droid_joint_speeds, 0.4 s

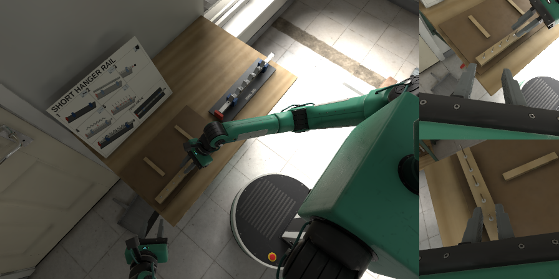R joints 29 0 -53 90 -142 64 -19, 515 208 60, 18 68 -71, 97 -26 0, 20. L joints -21 46 32 122 -93 77 -41, 439 424 198, 49 -54 -68, -74 -67 0, 40. Torso joints 724. Base. Camera 297 324 1006, 22 -27 -94, -77 -63 0

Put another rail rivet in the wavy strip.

[0.00, 0.00, 0.00, -0.01, 0.02, 0.00, -0.01, 1.00, 0.00, 0.00, 0.00, 0.00, 0.00, 0.00, 0.00, 0.64, 0.000, 0.000, 0.000, 0.000]
